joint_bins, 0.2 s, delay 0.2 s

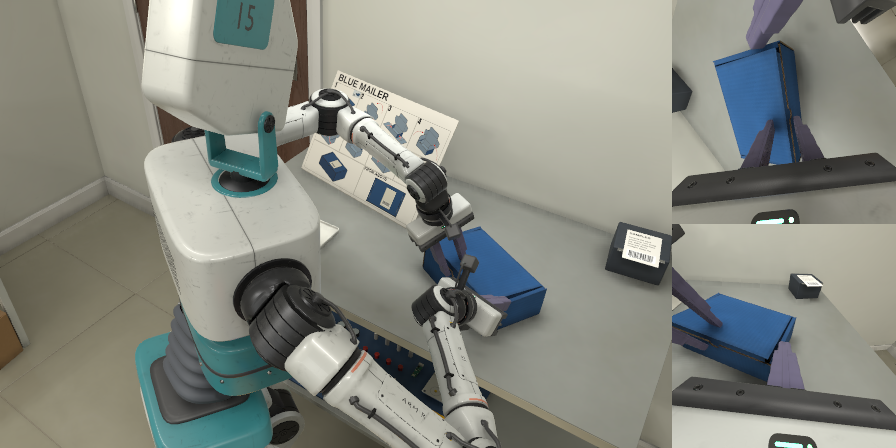R joints 47 49 -71 126 6 -64 68, 540 -126 92, 83 22 -51, 26 -97 0, 0. L joints 90 16 -95 97 67 -82 -7, 518 17 93, 38 0 -93, -93 0 -38, 36. Torso joints 315. Base. Camera -132 -753 951, 34 72 -61, 91 -42 1

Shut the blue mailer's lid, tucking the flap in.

128 128 128 128 128 128 128 0 126 128 127 127 126 129 128 72 128 128 128 128
